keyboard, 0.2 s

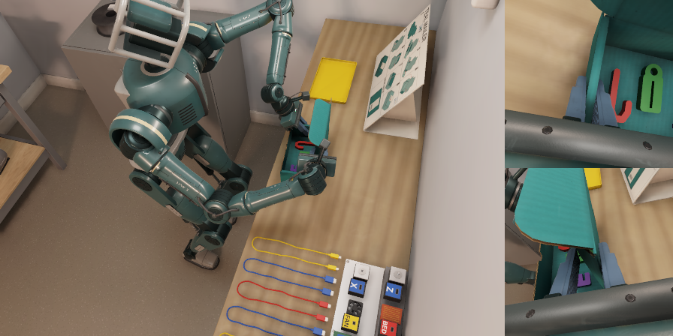R 115 1049 792, 19 50 84, 98 0 -22, 26. L 93 1161 980, 56 82 -13, -23 0 -97, 9. Base. Camera 1198, -7 81 58, 100 9 0

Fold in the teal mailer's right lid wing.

R> a11 r9 s22 k1 z16 L> x9
